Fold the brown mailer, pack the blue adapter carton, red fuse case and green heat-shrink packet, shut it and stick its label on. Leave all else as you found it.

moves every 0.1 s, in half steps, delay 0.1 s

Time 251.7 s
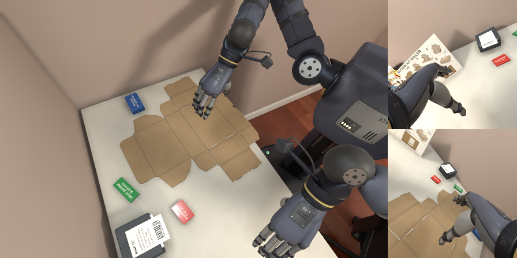C559 R516639358500600500432500426096t515488623i521606624m504606625r487607622l472604602e567584449 L543635267500600500568500574096t515512623i521394624m504394625r487393622l472396602e628609246

hold
Lm500502500
Li498500500m500519499r500511501l500502501
Li496500500m500544485r500542494l502524507
Li495500500m501554462r502563467l506554496
Lm502540457r503550448l507560468
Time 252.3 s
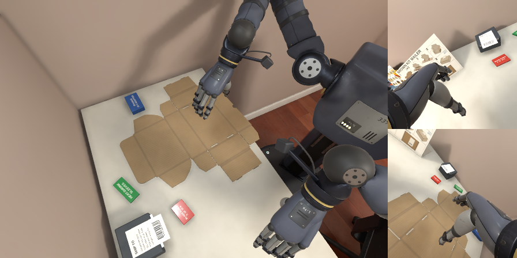C559 R516639358500600500432500426096t515488623i521606624m504606625r487607622l472604602e567584449 L543635267500600500568500574080t515512623i517394624m504440608r488439612l474425609e628609246

Li498500500m502517470l505537455
Lm501504488l501510466
Lm500501494l500500486
Lm500500495r500499495l500499494
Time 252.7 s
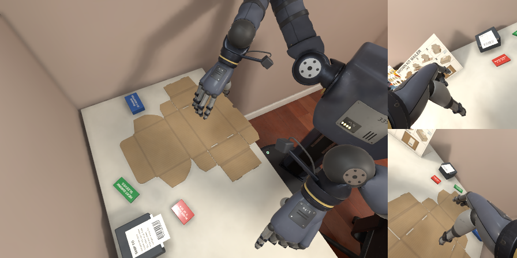C559 R516639358500600500432500426096t515488623i521606624m504606625r487607622l472604602e567584449 L543635267500600500568500574072t515512623i515395624m506457578r490461570l478462563e628609246

Rm500498500
Ri498500500m500481499r500489501l500498501 Lm500500499
Ri496500500m500456485r500458494l502476507
Ri495500500m502445462r502437467l506446496
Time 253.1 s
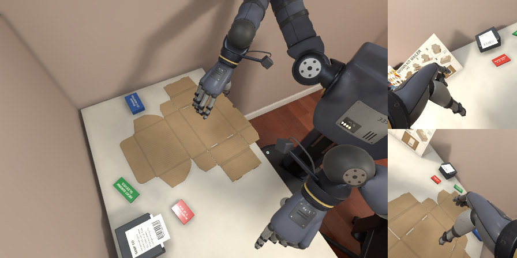C559 R516639358500600500432500426091t515488623i519605624m504583622r487589622l472597606e567584449 L543635267500600500568500574072t515512623i515394624m506457574r490460566l479461560e628609246

Rm502460457r503451448l507440468
Ri498500500m502484470l505463455
Rl501490466
Rm500499494l500500486
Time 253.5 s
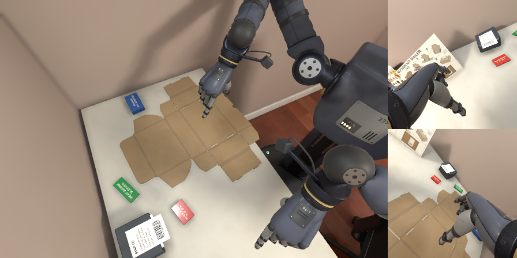C559 R516639358500600500432500426072t515488623i515605624m506544579r490540571l479538566e567584449 L543635267500600500568500574072t515512623i515394624m506457574r490460566l479461560e628609246

Rm500500495r500500495l500501494
Rm500500497
R500502500
R496506499499500498500e486516503
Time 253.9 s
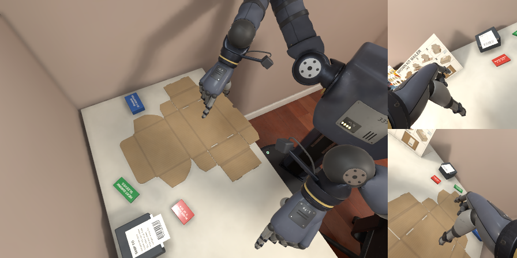C559 R516639358500600500432500426072t515488623i515606624m506544575r490540567l479539560e567584449 L543635267500600500568500574072t515512623i515394624m506457574r490460566l479461560e628609246

R493512498501500496500e472530505
R491516497501500496500e466538505
R487518494501500496500e461544502
R486522490501500496500e453554499
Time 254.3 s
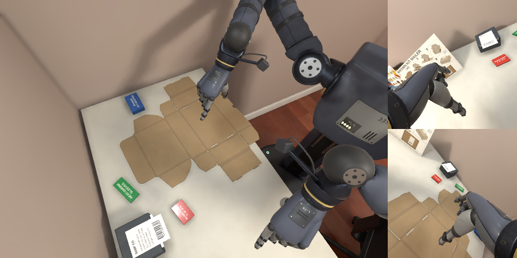C559 R514642357503600500432502426072t515488623i515606624m506544575r490540566l479539560e560592450 L543635267500600500568500574072t515512623i515394624m506457574r490460566l479461560e628609246

R485526486503500495500e446562495
R484530482502500493500e441568488
R484532476502500493500e437578481
R484534470503500495500e436580471
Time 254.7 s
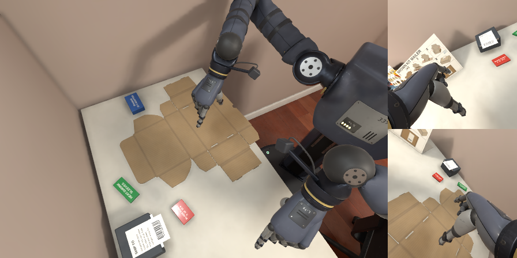C559 R511649353508600501433507426072t515488623i515606624m506544575r490540566l479539560e547607447 L543635267500600500568500574072t515512623i515394624m506457574r490460566l479461560e628609246

R486532463504502494500e434580461
R488532458505502496500e435582450
R492530450505502496500e441580442
R494528445505502496500e444578432
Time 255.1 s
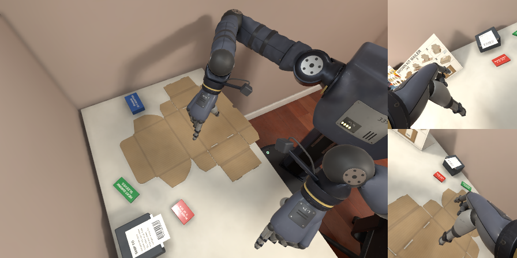C559 R508656344512599504432512428072t515488623i515606624m506544575r490540566l479539560e533625437 L543635267500600500568500574072t515512623i515394624m506457574r490460566l479461560e628609246

R498524442506502498500e450570424
R503520440506502500500
R508516441504504501500
R510510442504504501500
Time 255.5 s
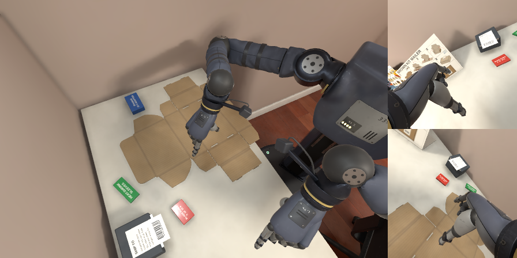C559 R509660331514599508431515430072t515488623i515606624m506544575r490540566l479539560e524639420 L543635267500600500568500574072t515512623i515394624m506457574r490460566l479461560e628609246

R511506446504502501500e475542420
R513504449505502503500e481536424
R515502455e487526437
R515498463503502501500e492518444
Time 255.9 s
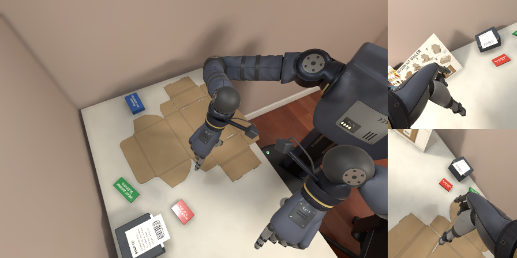C559 R511661320513599511429517431072t515488623i515606624m506544575r490540566l479539560e519646404 L543635266500600500568500574072t515512623i515394624m506457574r490460566l479461560e628609246

R512498473503502501500e495516453
R508500480
R504500488
hold
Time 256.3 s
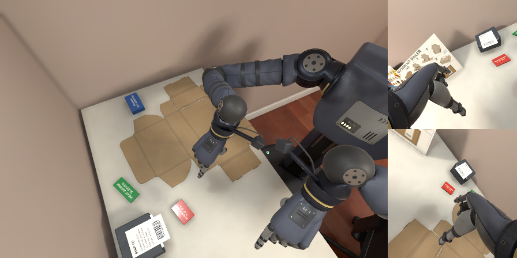C559 R513661315513598512429517432072t515488623i515606624m506544575r490540566l479539560e518649397 L543635266500600500568500574072t515512623i515394624m506457574r490460566l479461560e628609246

R502498499
hold
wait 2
R500494500e499494498 L500492500e500492500
R500480500e499480498 L500478500e500478500
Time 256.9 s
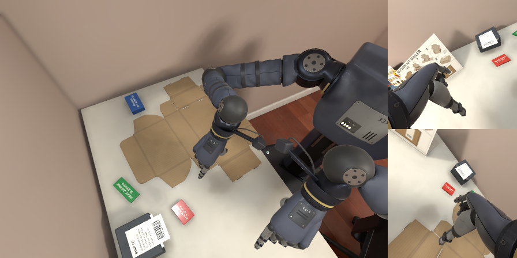C559 R513660315513598512429517432072t515488623i515606624m506544575r490540566l479539560e518648396 L543635267500600500568500574072t515512623i515394624m506457575r490460566l479461560e628608246

R500464500e499466498 L502464499e500466500
R503452501e499458496 L503452501e500458500
R503452501e499458496 L503452501e500458500
R500458500e499460498 L500458500e500460500
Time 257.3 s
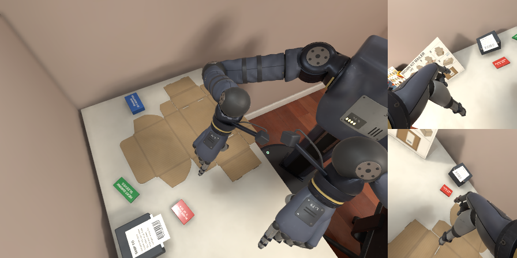C559 R513651315513598512429517432072t515488623i515606624m506544575r490540566l479539560e518640396 L543625267500600500568500574072t515512623i515394624m506457575r490460566l479461560e628600247

R500464500e500462500 L500464500e500462500
R500464500e500462500 L500464500e500462500
R500464500e500462500 L500462500e500464500
R500462500e499462498 L500462500e500462500
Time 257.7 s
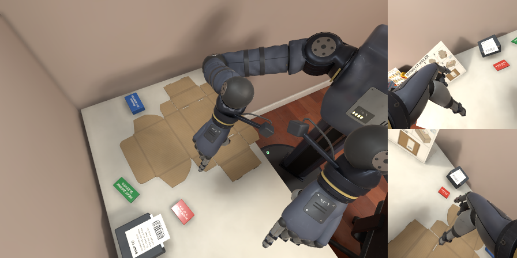C559 R513643315513598512429517432072t515488623i515606624m506544575r490540566l479539560e518632396 L543617267500600500568500574072t515512623i515394624m506457575r490460566l479461560e628592247

R500462500e499464498 L500464500e500464500
R500464500e499464498 L500464500e500466500
R502468499e500466500 L500468500e499468498
R502478499e504468505 L502478499e501470496
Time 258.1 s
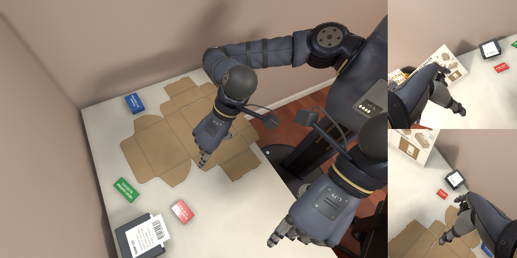C559 R513635315513598512429517432072t515488623i515606624m506544575r490540566l479539560e518624396 L543609267500600500568500574072t515512623i515394624m506457575r490460566l479461560e628584247

hold
hold
hold
R498498501
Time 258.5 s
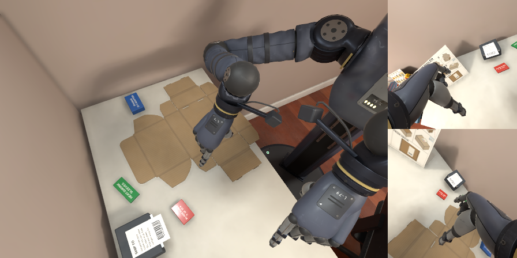C559 R513634315513598512429517432072t515488623i515606624m506544575r490540566l479539560e519622396 L543608266500600500568500574072t515512623i515394624m506457575r490460566l479461560e628582246

hold
L501498502 B500500499
B500500492
B501500481
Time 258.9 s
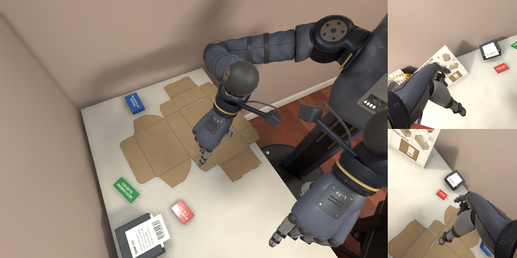C559 R513634316513598512428517433072t515488623i515606624m506544575r490540566l479539560e519622397 L543608267500600500568500573072t515512623i515394624m506457575r490460566l479461560e627582246

B502500469
R497500503500502500500 L497500503 B502500458
B502500448
L499498504 B503500440
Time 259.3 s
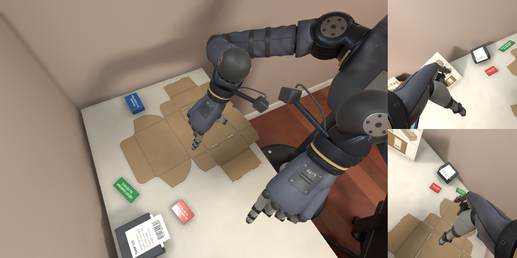C559 R508634333514598510420518443072t515488623i515606624m506544575r490540566l479539560e524622412 L531608280500600500577500564072t515512623i515394624m506457575r490460566l479461560e613582249

R501498504 B503500433
B503500428
L501500502 B503500425
B504500424
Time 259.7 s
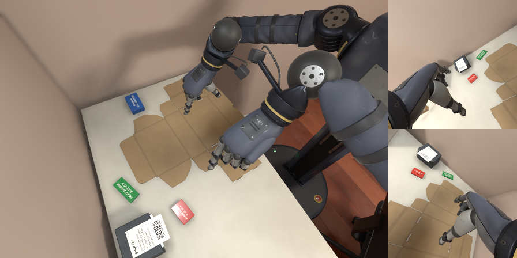C559 R505634364516598507409517461072t515488623i515606624m506544575r490540566l479539560e537622438 L516608307500600500589500546072t515512623i515394624m506457575r490460566l479461560e589582259

L501500502 B504500423
B504500425
B503500430
B503500436
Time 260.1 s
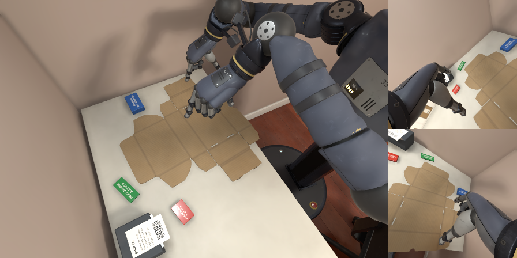C559 R508634395517598503403517483072t515488623i515606624m506544575r490540566l479539560e557622460 L507608338500600500597500525072t515512623i515394624m506457575r490460566l479461560e567582275

B503500443
L501498496 B502500451
B502500462
B501500473
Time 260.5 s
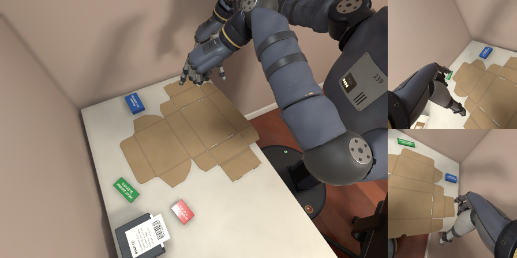C559 R515634416517598500402517498072t515488623i515606624m506544575r490540566l479539560e572622473 L504608360500600500599500510072t515512623i515394624m506457575r490460566l479461560e554582288

R499500496 L501500496 B501500485
R498500494
L501500496
hold
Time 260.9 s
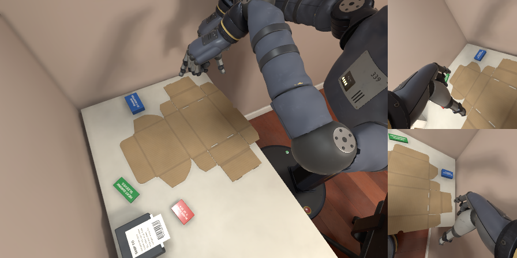C559 R516634419517598500402517500072t515488623i515606624m506544575r490540566l479539560e575622474 L504608363500600500600500507072t515512623i515394624m506457575r490460566l479461560e552582290

hold
hold
L481538487499512496500
L459578471499522492500
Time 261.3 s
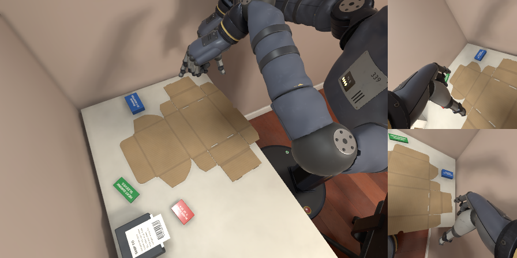C559 R516634419517598500402517500072t515488623i515606624m506544575r490540566l479539560e575622474 L503611362501600500600499504072t515512623i515394624m506457575r490460566l479461560e552584288

L449594462499526490500
R494506496 L449592462499526490500
R475536496500496500500 L453592467499524492500
R456568494500494500500 L454590469499522492500e502544480
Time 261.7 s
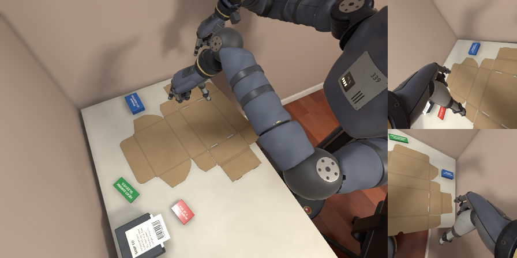C559 R513637418517598500402517499072t515488623i515606624m506544575r490540566l479539560e575623473 L492632354509600498598491485072t515512623i515394624m506457575r490460566l479461560e552597282

R444582491500492500500 L452590470500520494500
R441584488500492500500 L451590466501516496500
R441584488501492502500 L453592465501512496500
R443584487501492502500 L455590466499510496500
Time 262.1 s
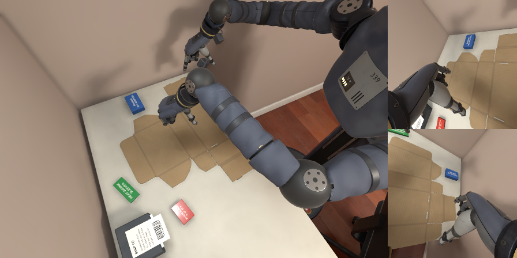C559 R501655416518598501402518493072t515488623i515606624m506544575r490540566l479539560e573630468 L482652347513599496595486472072t515512623i515394624m506457575r490460566l479461560e552607282

R444582489499492503500 L456590468499508498500
R444584489499492503500 L454590469500506500500
R444584489501492502500 L454590469500504500500
R446580489501492502500 L456588470
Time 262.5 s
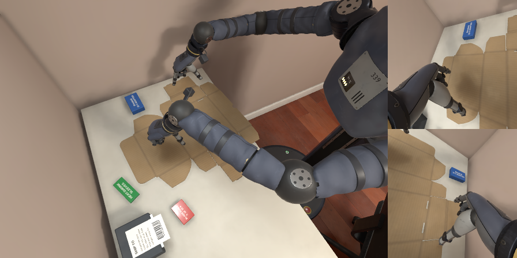C559 R488674414518598502402518487072t515488623i515606624m506544575r490540566l479539560e569637461 L472672340515599495593484467072t515512623i515394624m506457575r490460566l479461560e553616288

R459570490 L464578474
R473560494501496502500 L472568480501500502500
R486548496 L484552490
R499538496 L492540496
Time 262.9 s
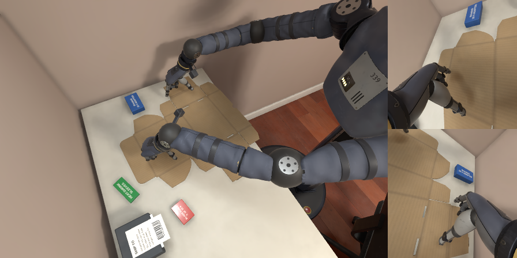C559 R482686413518598503403518484072t515488623i515606624m506544575r490540566l479539560e567640455 L466686335515599495593484467072t515512623i515394624m506457575r490460566l479461560e553621296

R513520496 L497520499
R523506494499502503500 L502512499
R530504488500508500500e516502518
R534504480499514498500
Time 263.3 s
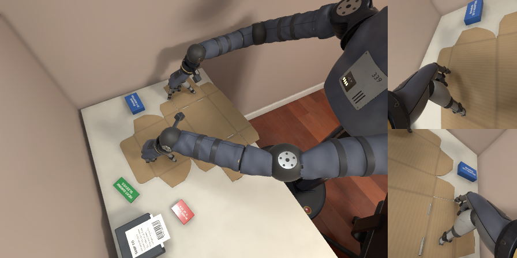C559 R485689411516599502402516485073t515488623i515608623m506544575r490540566l479539560e569642456 L465689335513599496593486467071t515512623i515395624m506457575r490460566l479461560e553623300

R541504478499518498500i500496501 Li500499500
R547504472499518498500i501496502
R547502470501520497500i501495502
R546502468501520497500i501495502
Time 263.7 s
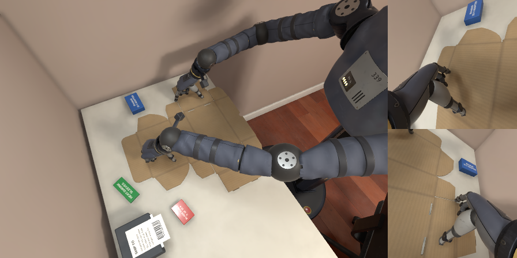C559 R496689405516599500401516501074t515488623i515609622m506544575r490540566l479539560e573645458 L465689335513599496593487467072t515512623i515395624m506457575r490460566l479461560e554623300

R546504466499520498500i501494502
R543504465499520498500i501493503
R542506461499520496500
R539506460501520496500i501493503
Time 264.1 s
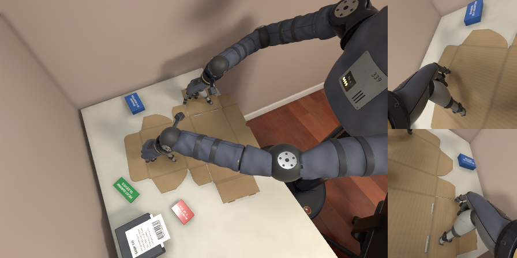C559 R505689398515599497403515516073t515488623i515607623m506544575r490540566l479539560e575649456 L465689335512599496593487467071t515512623i515395624m506457575r490460566l479461560e554623300

R539506458501518496500 Li501498499
R537506458499518496500i501493503
R534508461499516496500
R525508468501514496500i502495502 Li500498499
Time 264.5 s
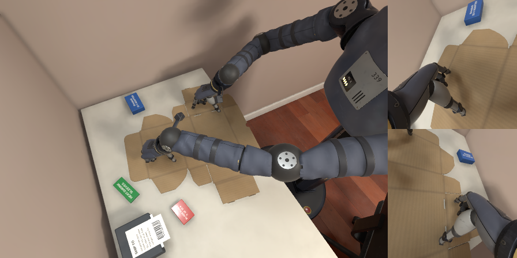C559 R513689389514599494406515530072t515488623i515606624m506544575r490540566l479539560e575653450 L465689335513599496593487467071t515512623i516395624m506457575r490460566l479461560e554623300

R515508480
Ri502494502 Li500497499
hold
hold
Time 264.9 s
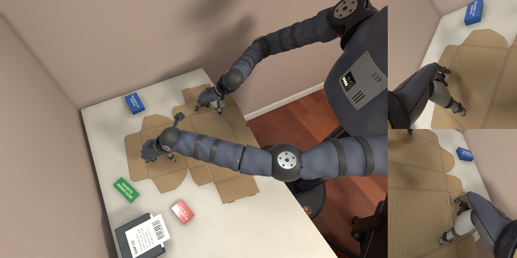C559 R515689387514599495407515533071t515488623i516604624m506544575r490540566l479539560e575654448 L465689335513599496593487467072t515512623i515395624m506457575r490460566l479461560e554623300

R494490500t500504501i500493502
R487476504498496494500t500512501i499488501
R476476510499496496500i499491499
R469488514499494498500t500511499
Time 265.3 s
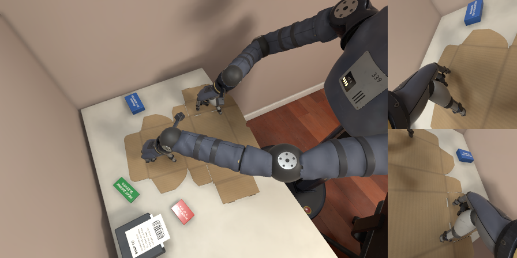C559 R513685388516599494407517531054t515498624i515591626m506544575r490540566l479539560e573653448 L465689335513599496593487467072t515512623i516394624m506457575r490460566l479461560e554623300

R465498516499494498500t500510494i500492488e488482508
R464502518499494498500t500513486i501489482
R462502519500492500500t501511484i501491484
R461504517500492500500t500504491i500498493
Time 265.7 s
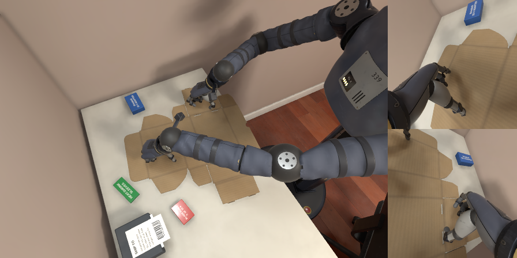C559 R506685392517598495405518526033t516513612i516578609m506544575r490540566l479539560e571649450 L465689335513599496593487467072t515512623i515394624m506457575r490460566l479461560e554623300

R461504517500494500500t499501497i499501500
R464504518500494500500t500504499i501497499m500500499r500501499l500500499
R464504518500492500500t500502498i500499500r500501500l501500500 Li499499499
R464504518500492500500t500503499i500497499r500500499l500500499
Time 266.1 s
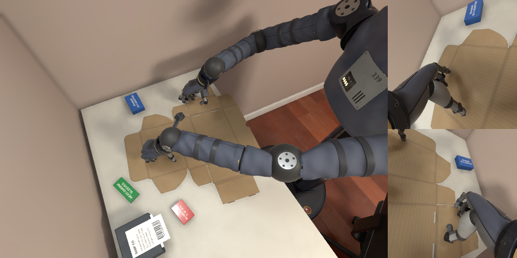C559 R498686396518598496404518521028t516517608i516576607m506544574r490540566l479539559e569647450 L465689335513599496593487467072t515512623i515394624m506457575r490460566l479461560e554623300

R463504516500494500500t500500499i499501500r500500501l501500500
R465504516500494500500i500501500m500500501
R469504514500494500500 Li500497499
R477506512500496500500
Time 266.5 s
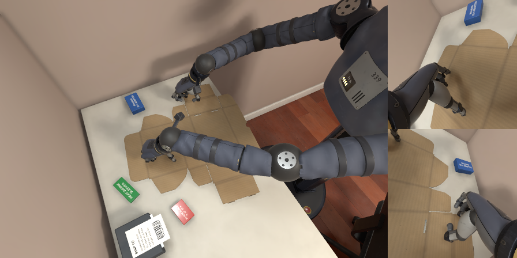C559 R491686400518598497403519516029t516517607i516577608m506544574r490540566l479539559e567645449 L465689335513599496593487467071t515512623i515395624m506457575r490460566l479461560e553623300

R484510508500498500500
R489512504500498500500
R494512502 Li501498499
R498512501
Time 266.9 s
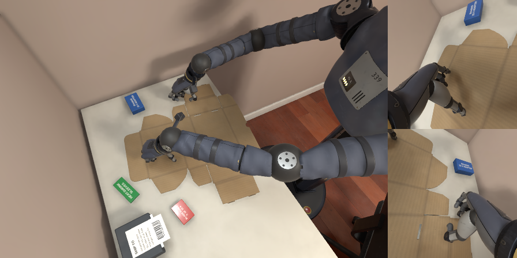C559 R489688401518598497403519515029t516517607i516577608m506544575r490540566l479539559e566645449 L465689335513599496593487467072t515512623i515394624m506457575r490460566l479461560e554623300

R498514501
R498514501 L503508497
R498516501
R499518498
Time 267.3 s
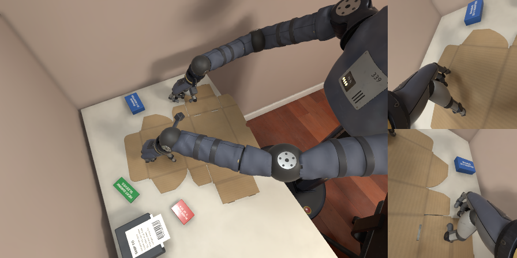C559 R489691401518598497403519515029t516517607i516577608m506544575r490540566l479539559e567646448 L465689335513599496593487467071t515512623i516395624m506457575r490460566l479461560e554623300

R499520496
R499518496
R500512494 Li500497498
R503506489
